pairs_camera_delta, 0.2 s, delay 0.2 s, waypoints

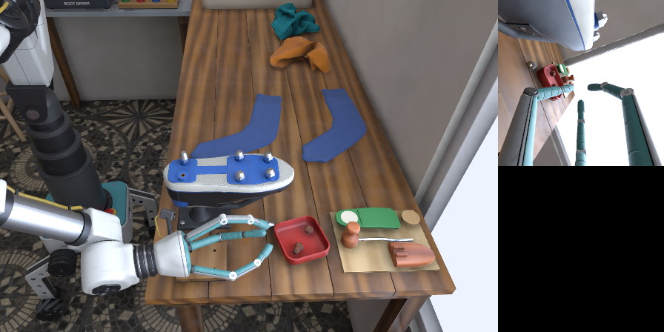R 27 134 741, 96 -17 20, 21 4 -98, 32, tips 0 -22 200, 19 11 200, -20 12 200. Base. Camera 710, 1 -72 -70

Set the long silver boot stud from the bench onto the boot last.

position x=-5 y=-3 z=+33 rotation rx=-3.2 ry=-14.2 rz=+3.6 grip=+1 thumb thumb_x=+0 thumb_y=+0 thumb_z=+0 index index_x=+0 index_y=+1 index_z=+0 middle middle_x=+0 middle_y=+0 middle_z=+0 | base forward=+0 left=+0 turn_left=+0.0
